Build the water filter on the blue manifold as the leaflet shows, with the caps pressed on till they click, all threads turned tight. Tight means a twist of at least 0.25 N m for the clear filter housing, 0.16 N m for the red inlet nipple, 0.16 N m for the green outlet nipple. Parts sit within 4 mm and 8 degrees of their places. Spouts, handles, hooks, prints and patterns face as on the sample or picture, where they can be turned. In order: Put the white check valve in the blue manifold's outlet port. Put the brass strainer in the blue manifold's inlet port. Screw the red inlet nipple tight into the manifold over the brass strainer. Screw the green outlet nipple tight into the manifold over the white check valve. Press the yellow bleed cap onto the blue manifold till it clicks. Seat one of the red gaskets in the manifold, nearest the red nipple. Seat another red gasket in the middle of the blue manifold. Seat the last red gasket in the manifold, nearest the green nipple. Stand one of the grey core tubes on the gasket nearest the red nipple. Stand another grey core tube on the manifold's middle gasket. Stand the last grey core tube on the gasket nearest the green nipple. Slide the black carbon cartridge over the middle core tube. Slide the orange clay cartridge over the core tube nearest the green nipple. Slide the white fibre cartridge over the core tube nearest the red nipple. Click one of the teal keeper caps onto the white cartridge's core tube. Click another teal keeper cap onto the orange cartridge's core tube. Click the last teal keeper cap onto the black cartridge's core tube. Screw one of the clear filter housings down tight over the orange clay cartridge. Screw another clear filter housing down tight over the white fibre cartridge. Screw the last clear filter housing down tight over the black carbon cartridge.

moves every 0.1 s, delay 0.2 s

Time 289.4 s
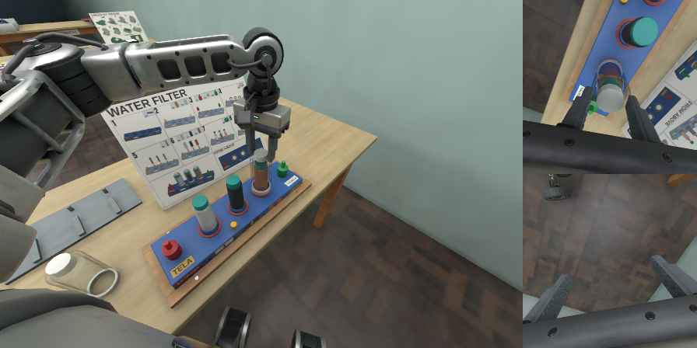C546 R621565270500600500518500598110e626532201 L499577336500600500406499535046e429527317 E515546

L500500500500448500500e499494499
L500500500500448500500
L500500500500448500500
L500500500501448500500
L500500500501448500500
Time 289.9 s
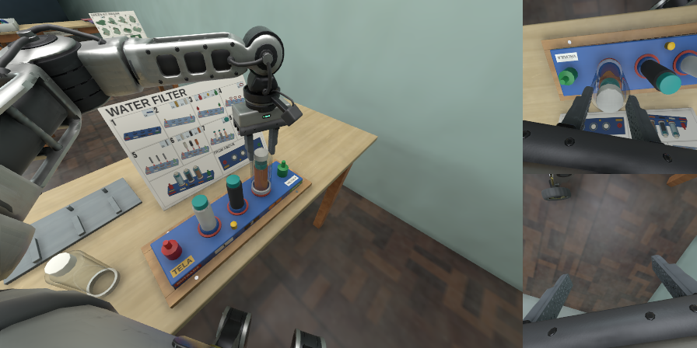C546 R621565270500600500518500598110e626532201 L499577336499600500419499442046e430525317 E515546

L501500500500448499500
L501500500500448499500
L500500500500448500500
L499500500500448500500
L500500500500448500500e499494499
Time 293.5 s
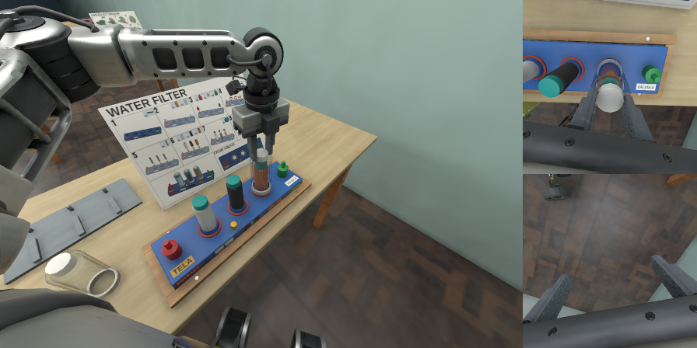C546 R621565270500600500518500598110e626532201 L499577336500600500593500536034e429521317 E515546

L500500500500552501500
L500500500500553501500
L500500500500553501500
L501500500500552501500
L501500500500552501500
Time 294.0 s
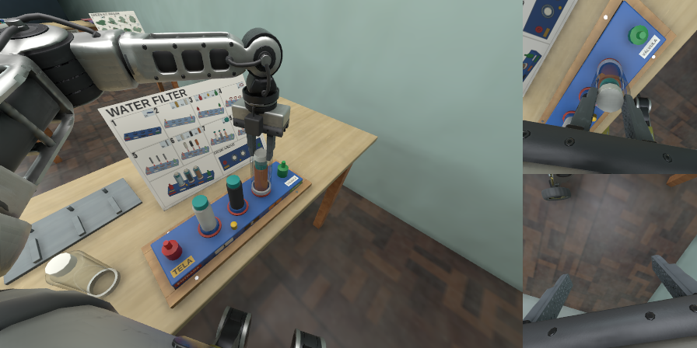C546 R621565270500600500518500598110e626532201 L499577336500600500582500442034e429523317 E515546

L501500500500552501500
L501500500500552501500
L501500500500552501500
L501500500500553500500e501499500
L501500500500553500500
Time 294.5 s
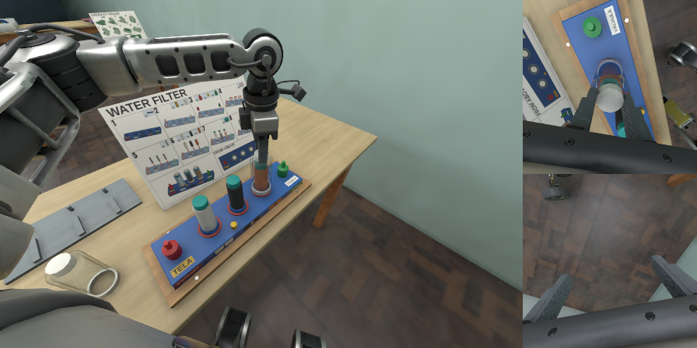C546 R621565270500600500518500598110e626532201 L499577336499600500498500400034e429525317 E515546

L501500500500552500500
L501500500500552500500
L501501500500552500500
L501501500500552500500
L501501499500552500500
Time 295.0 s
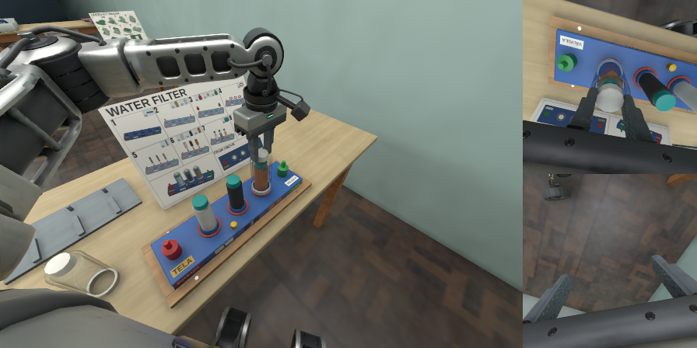C546 R621565270500600500518500598110e626532201 L499577336499600500416500446034e429526317 E515546

L501501499500553500500
L500501499499553500500
L500501499499552500500e500499500
L500501499499552501500
L500501499499552501500
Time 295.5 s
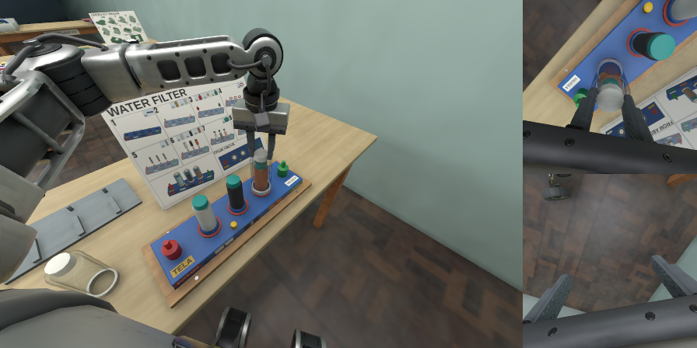C546 R621565270500600500518500598110e626532201 L499577336500600500408500540034e429527317 E515546

L500501500500552501500
L500501500500541501500
L500500500500520501500
hold
hold
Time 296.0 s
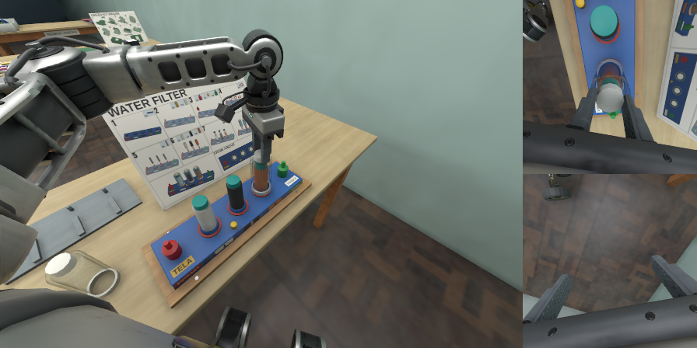C546 R621565270500600500518500598110e626532201 L499577336500600500460500592034e429528318 E515546

L500500500500500500512
hold
hold
hold
L500500500500496500500
L500500500500478500500
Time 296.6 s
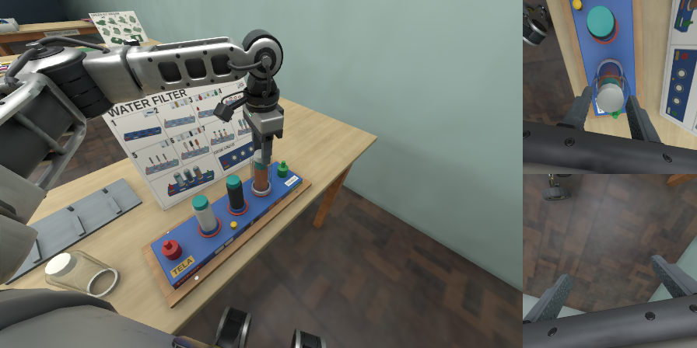C546 R621565270500600500518500598110e626532201 L499578336500600500462500592046e429528318 E515546

L500500500500459500500
L500500500500450500500
L500500500500448500500
L500500500500448500500e501496500
L500500500500448500500
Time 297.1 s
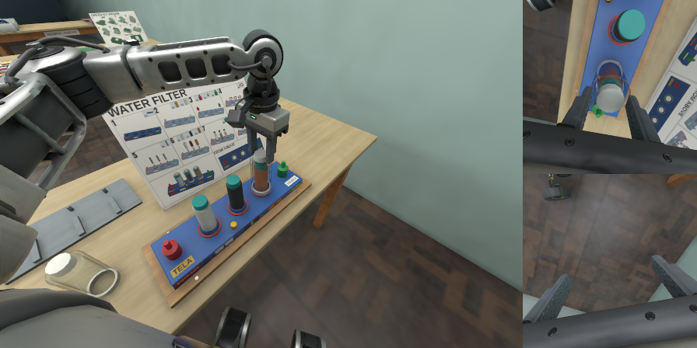C546 R621565270500600500518500598110e626532201 L499578336500600500416500554046e429528318 E515546

L500500500501448500500
L500500500500448500500
L500500500500448500500
L500500500500448500500e499494499
L500500500500448500500
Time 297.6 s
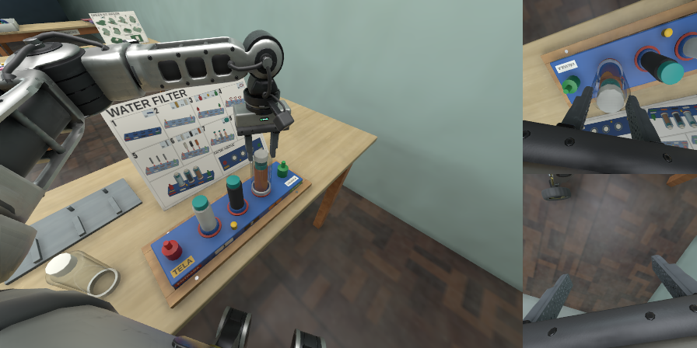C546 R621565270500600500518500598110e626532201 L499578336500600500408500460046e429527318 E515546

L500500500500448500500
L500500500501448500500
L500500500501448500500
L500500500500448500500
L500500500500447500500
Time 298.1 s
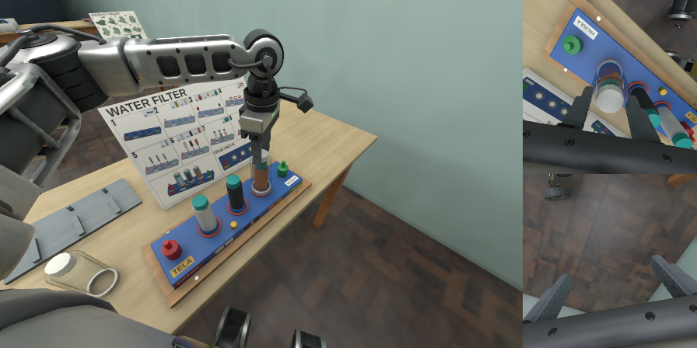C546 R621565270500600500518500598110e626532201 L499577336500600500473500404046e429525317 E515546

L500500500500447500500
L500500500500448500500e499495499
L500500500501448500500
L500500500501448500500
L500500500500448500500
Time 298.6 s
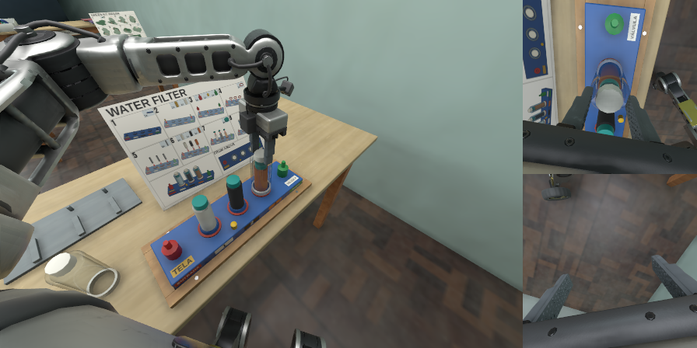C546 R621565270500600500518500598110e626532201 L499577336499600500572500431046e430523317 E515546

L500500500500448500500
L500500500501448500500
L500500500501448500500
L500500500500448500500e500493499
L500500500500448499500
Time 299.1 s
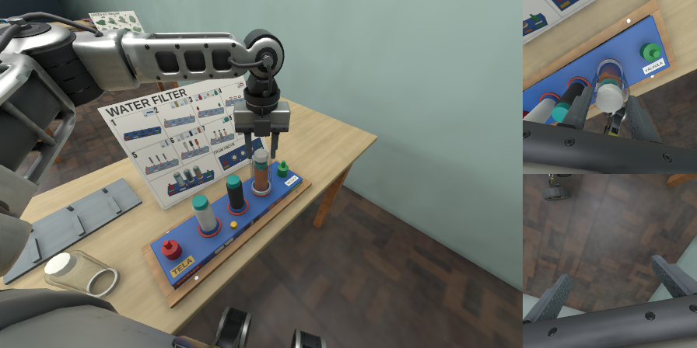C546 R621565270500600500518500598110e626532201 L499577336499600500599501512046e430522317 E515546

L500500500500448500500
L500500500500448500500
L500499500500448500500
L500500500500452500500
L500500500500470500500
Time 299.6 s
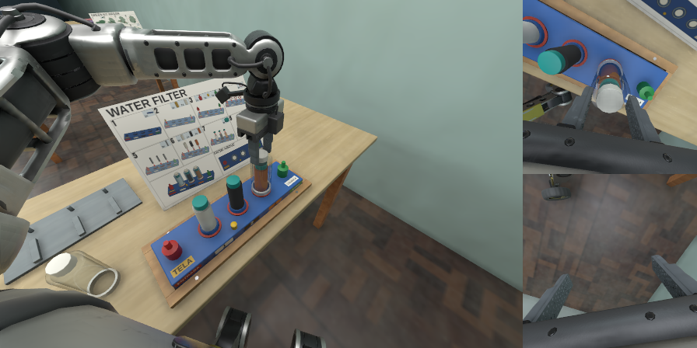C546 R621565270500600500518500598110e626532201 L499578336500600500537500593046e430519316 E515546

L500500500500489500500
hold
hold
L500500500500500500480
hold
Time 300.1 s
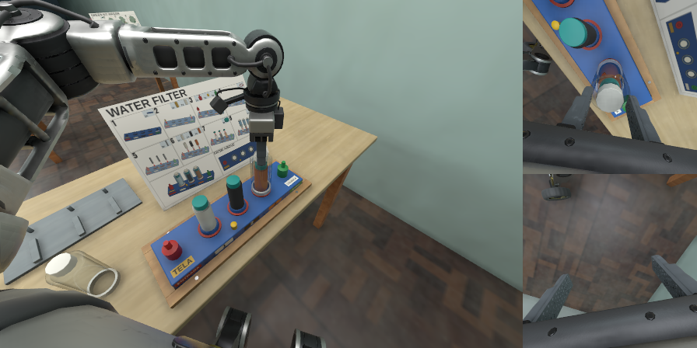C546 R621565270500600500518500598110e626532201 L499578336500600500501500600046e430519316 E515546

hold
hold
L500500500500504500500
L500500500500522500500
L500500500500541500490
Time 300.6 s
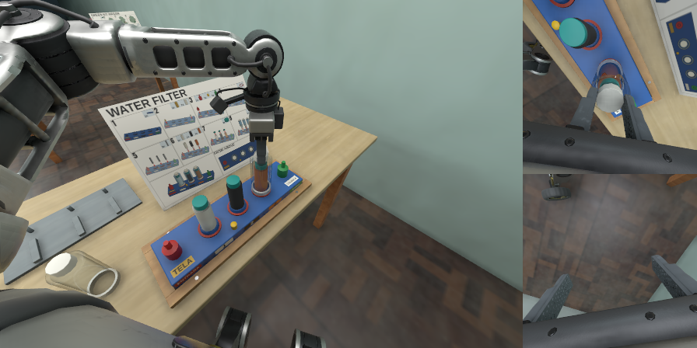C546 R621565270500600500518500598110e626532201 L499578336500600500501500600034e430519316 E515546

L500501500500550500500
L500501500500552500500e500501500
L500501500500553500500
L500501500500553500500
L500501500500552500500
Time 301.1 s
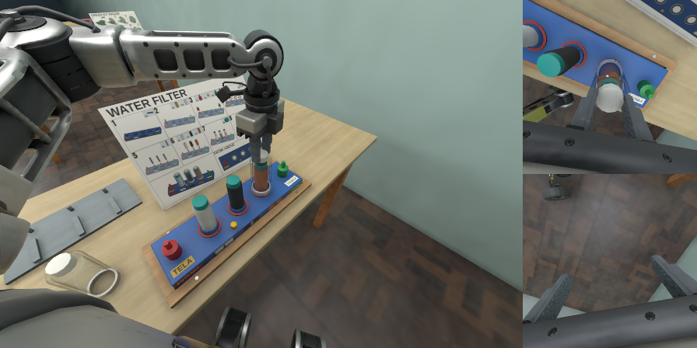C546 R621565270500600500518500598110e626532201 L499577336500600500573500569034e429520317 E515546

L500501500500552500500
L500501500500552501500
L500501500500552501500
L500501500500552501500
L500501500500552501500
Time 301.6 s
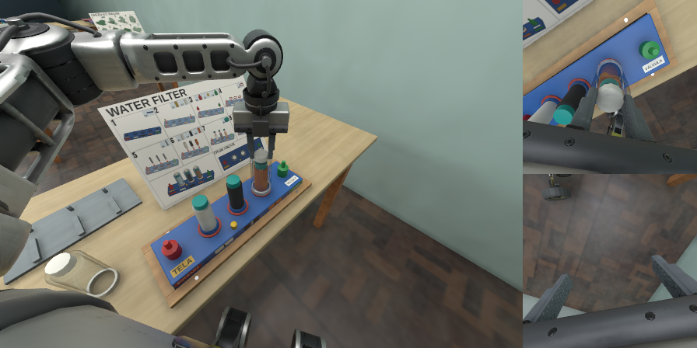C546 R621565270500600500518500598110e626532201 L499578336500600500598500478034e429523317 E515546

L500501500500552501500e501499500
L501501500500553501500
L501501500500553501500
L501501500500552501500
L501501500500552501500
